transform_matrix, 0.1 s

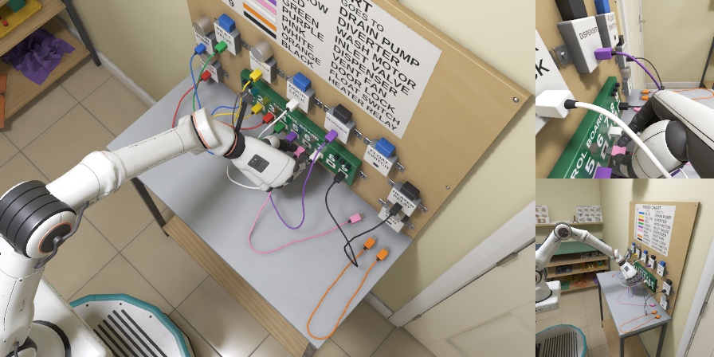R 826 -96 118, 66 2 -75, -7 -99 -9, 3, tips 19 48 176, 23 81 178, 9 64 89, -15 61 79, -31 60 72. Base. Camera 362 -459 1368, 27 27 -92, 69 -72 -1
matrix: 0.747 -0.075 0.661 0.826 -0.113 -0.993 0.015 -0.096 0.655 -0.086 -0.750 0.118; gripper: 0.003; thumb: 0.019 0.048 0.176; index: 0.023 0.081 0.178; middle: 0.009 0.064 0.089; ring: -0.015 0.061 0.079; little: -0.031 0.060 0.072
base: 0.000 0.000 0.000

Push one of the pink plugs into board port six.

matrix: 0.739 -0.087 0.668 0.824 -0.135 -0.991 0.021 -0.096 0.660 -0.106 -0.744 0.120; gripper: 0.000; thumb: 0.023 0.066 0.171; index: 0.025 0.063 0.172
